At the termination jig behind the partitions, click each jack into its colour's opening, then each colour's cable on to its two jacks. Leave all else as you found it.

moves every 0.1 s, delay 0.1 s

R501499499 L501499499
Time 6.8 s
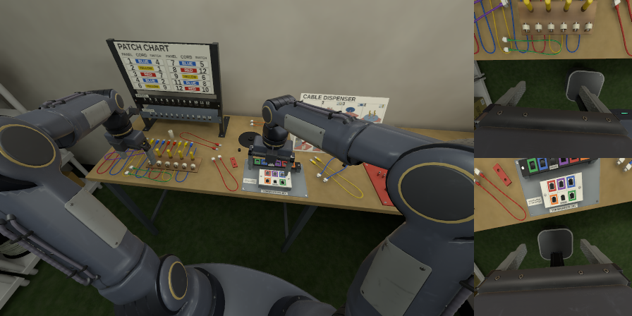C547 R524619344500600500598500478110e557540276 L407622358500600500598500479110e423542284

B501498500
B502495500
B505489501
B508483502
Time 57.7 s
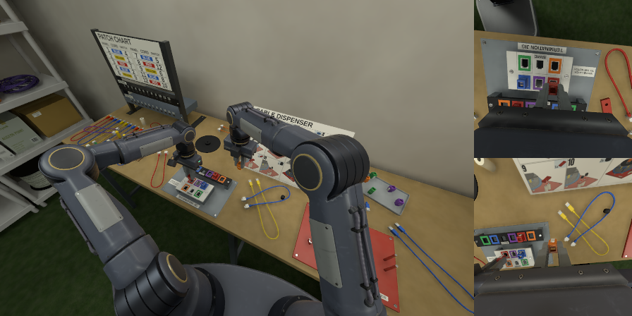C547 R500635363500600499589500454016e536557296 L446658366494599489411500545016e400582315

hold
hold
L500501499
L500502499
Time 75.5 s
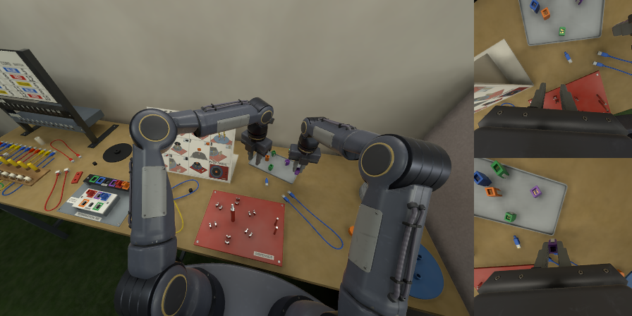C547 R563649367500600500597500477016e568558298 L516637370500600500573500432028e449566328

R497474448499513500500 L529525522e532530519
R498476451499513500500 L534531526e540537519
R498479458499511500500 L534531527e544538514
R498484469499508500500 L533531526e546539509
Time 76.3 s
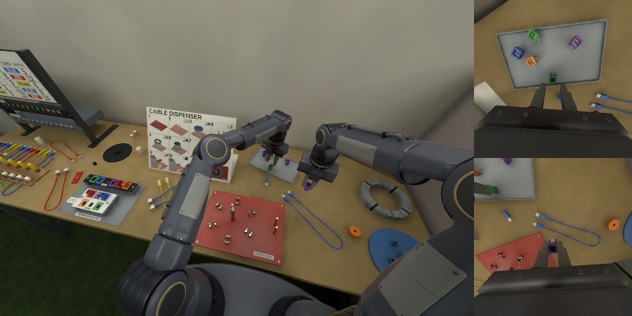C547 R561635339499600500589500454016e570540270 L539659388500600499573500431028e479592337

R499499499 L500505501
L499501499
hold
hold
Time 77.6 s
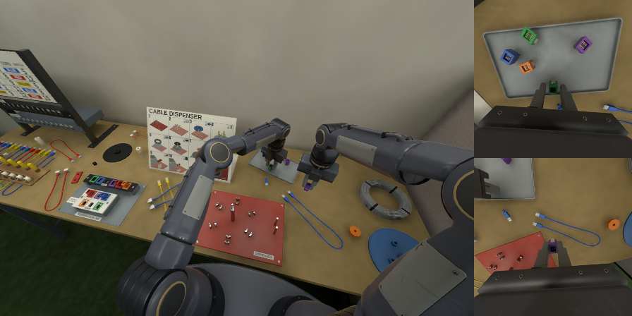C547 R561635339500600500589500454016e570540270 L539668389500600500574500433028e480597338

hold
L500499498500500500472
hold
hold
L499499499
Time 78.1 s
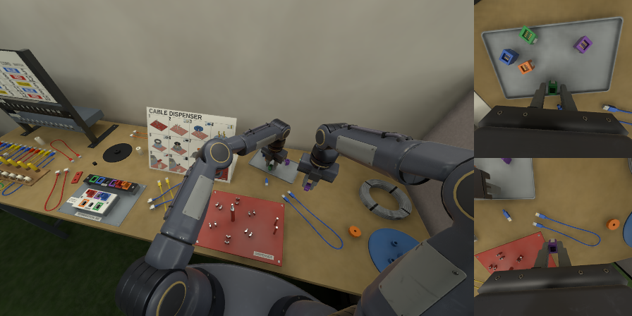C547 R561635339500600500589500454016e570540270 L539668389500600500574500433027e480597338

hold
hold
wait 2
R499499494 L499494499
R500499488 L499487499
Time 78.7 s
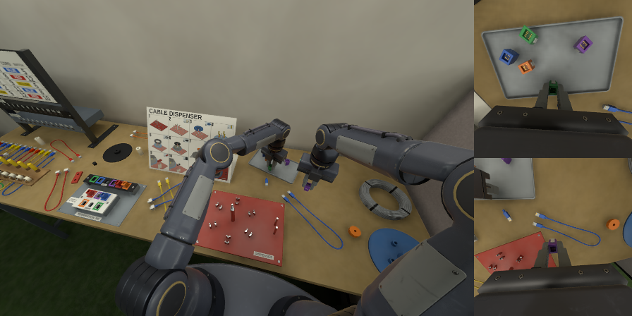C547 R561635339500600500589500454016e570540270 L539668389500600500574500433016e480597338

R500499485 L498477497
R500499486 L496469494
R499499491 L489465486
L482465477500499500500
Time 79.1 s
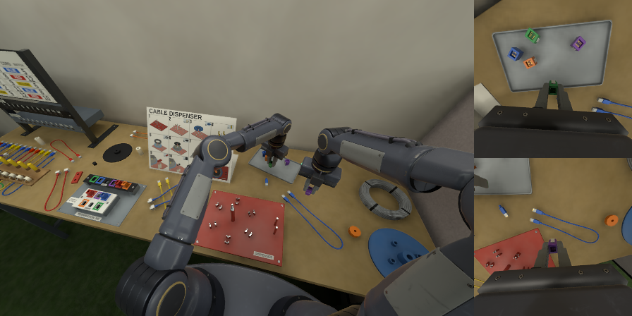C547 R562635334499600500589500454016e571539266 L538660388500600500574500433016e479592337

R499499498 L475466469500498500500e461464494
L472467463500498500500e458464490
L470468462500498500500
L473471464499498500500
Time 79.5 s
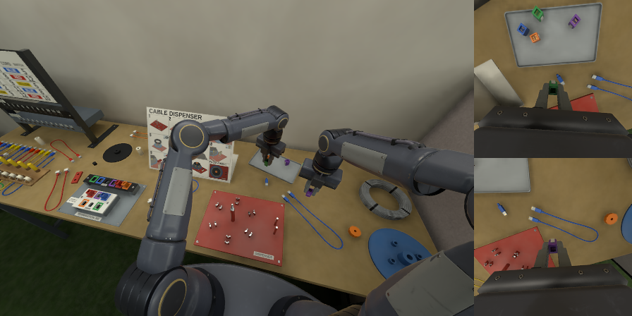C547 R562635333499600500589500454016e572538265 L529646376500600501575500434016e463576334

L478477471
L484484480499499501500
L492492490
hold
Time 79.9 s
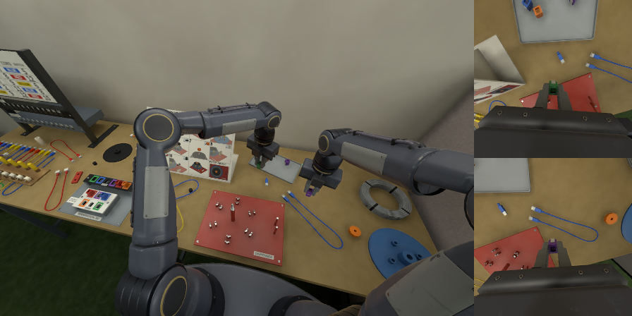C547 R562635333500600500589500454016e572538265 L520636364500600500577500436016e452565327

L500499499
hold
hold
B500505502
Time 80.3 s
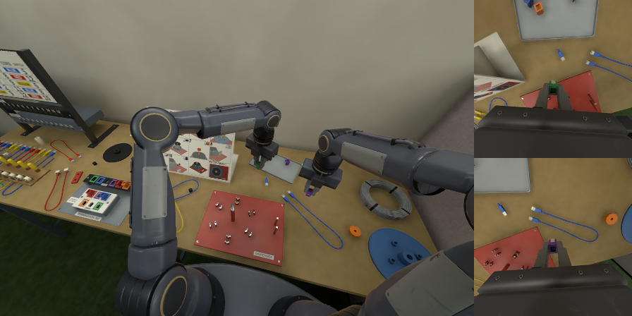C547 R562635333500600500589500454016e572538265 L519635363500600500577500436016e451564327

B499515506
B497526511
B496536515
B496545518
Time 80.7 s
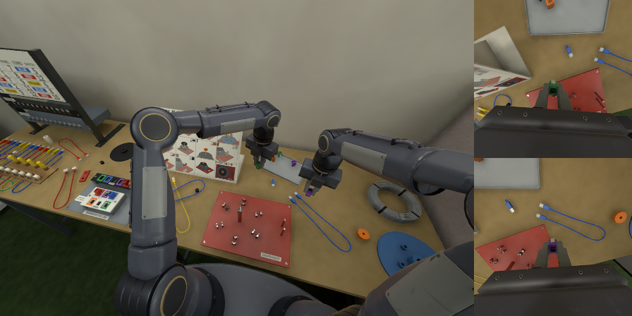C547 R561635333499600500589500454016e573538264 L519635364499600500577500436016e453564327

B495552521
B494559525
B493563527
B492568528
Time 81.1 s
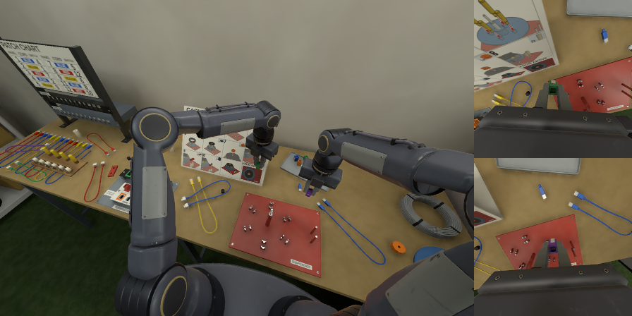C547 R561635333499600500589500454016e575538264 L519635363499600500577500436016e455564327

B492569528
B492569529
B493566528
B494561526
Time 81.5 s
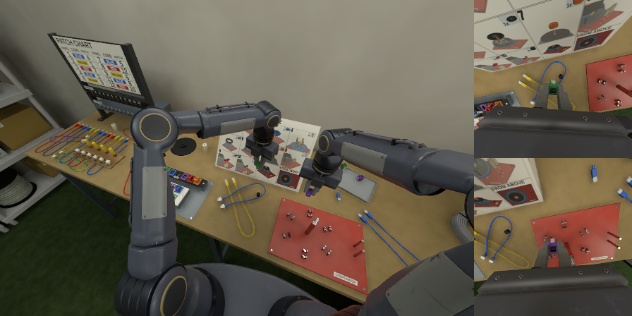C547 R562635333500600500589500454016e576538263 L520635363500600500577500436016e456564327

B494556523
B495548520
B496541518
B497532514
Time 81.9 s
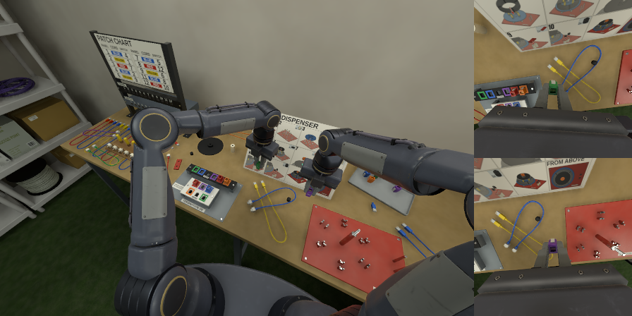C547 R562635333500600500589500454016e575538264 L520635363500600500577500436016e455564327

B498522509
R502500499 B499512504
hold
hold
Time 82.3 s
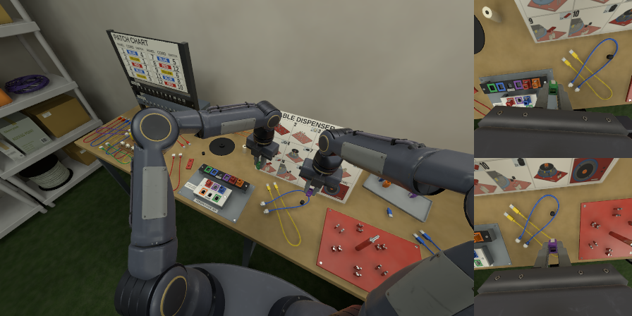C547 R562635333500600500589500454016e573538265 L520635363500600500577500436016e453564327

hold
hold
R498499500
R493499503 L493501501500499500500
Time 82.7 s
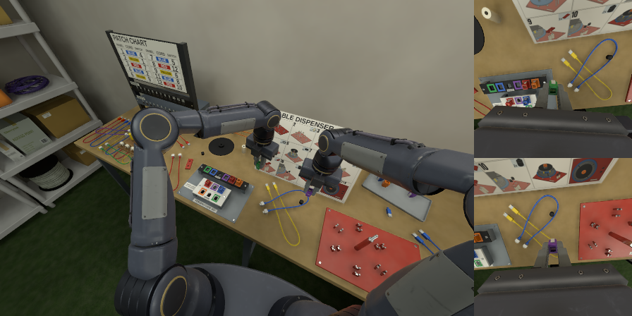C547 R562635333500600500589500454016e572538265 L520635364500600500577500436016e451564327

R486499508 L485504504500498500500
R473499517 L470508509500497500500
R462500524 L458511513500496500500
R455500528 L451513515500495500500
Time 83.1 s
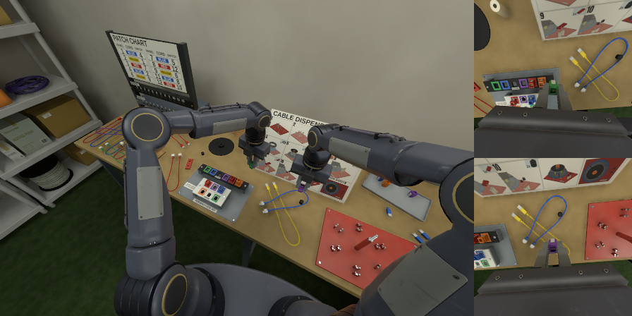C547 R553635339500600499589500454016e568539269 L511638366499600500579500439016e447564326

R452499530 L448514516500494500500e468503496
R453499530 L448514516500494500500
R453500531 L447515517500494500500
R453500530 L447515517500494501500
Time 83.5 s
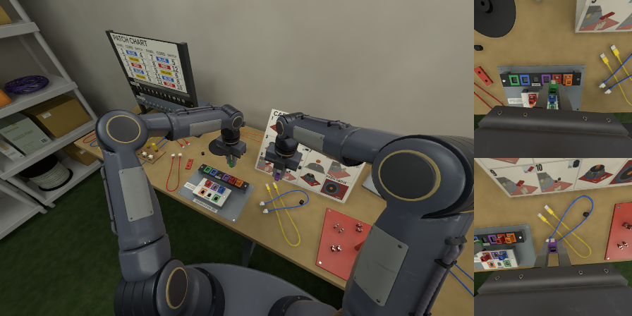C547 R534635352500600499589500454016e558544282 L489644373500600500584500446016e434564324

R456499528 L449514516500495501500
R465499522 L454514514500495500500
R475499516 L460514512500495500500e482510499
R488499508 L474514508
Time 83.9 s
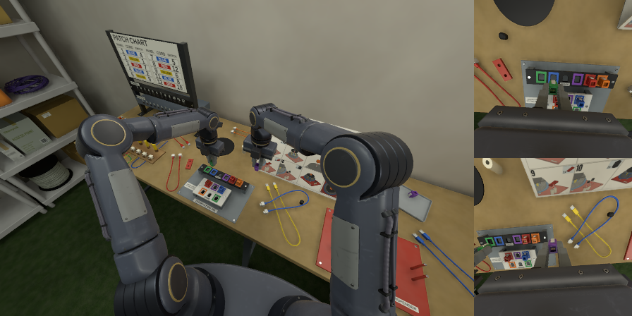C547 R517635363500600499589500454016e547552293 L468651380500600499588500452016e425566321

L487514504
L497512501
L500511499
L501508498500499500500
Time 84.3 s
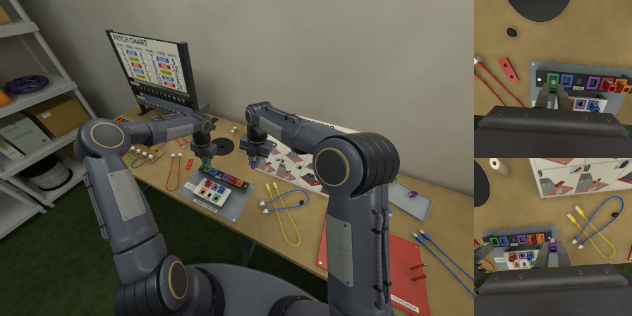C547 R515635364500600500589500454016e544554295 L462657382499600499589500454016e421569322

L500503499
L500500499
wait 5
L501499498
L502499498
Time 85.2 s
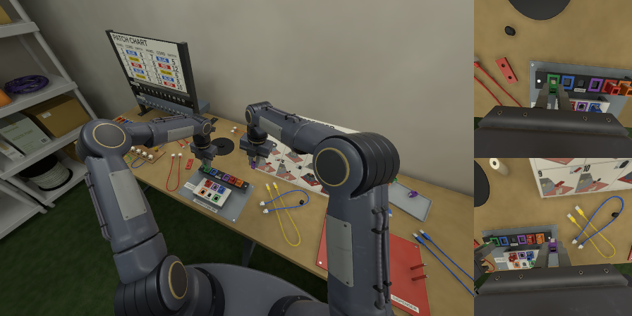C547 R515635364500600500589500454016e544554295 L462659382499600499589500454016e421570323

R502500498
hold
R501499499
hold
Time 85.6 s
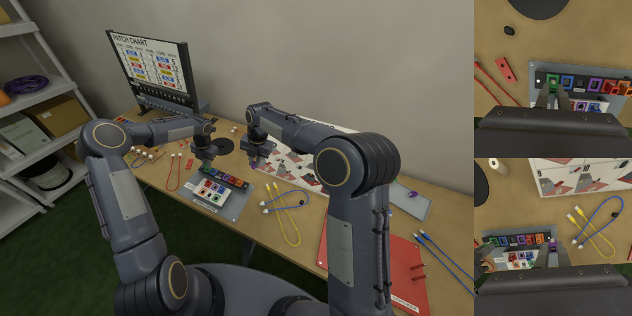C547 R515635364500600500589500454016e544554295 L463659382499600499589500454016e421570323

hold
L501500499
L500502499
L500505500501501500500
L499507499
